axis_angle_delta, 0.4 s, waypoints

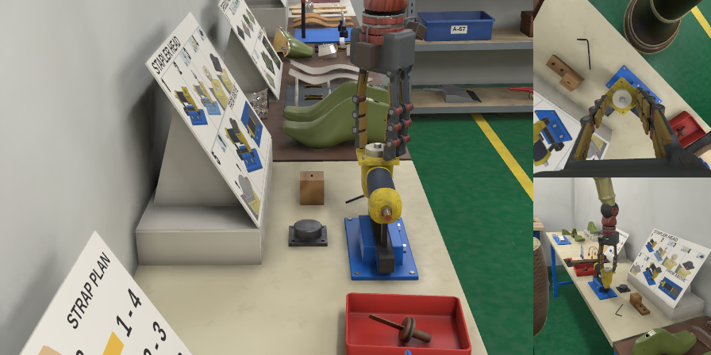R 495 90 965, 1 0 -100, -73 69 -1, 56. Base. Camera 583 1171 1355, 8 -92 -39, -100 -7 -3

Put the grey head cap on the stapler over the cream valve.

position: 0.7 0.1 3.6; rotation: -0.03 -0.04 1.00 4.9
base: 0.0 0.0 0.0
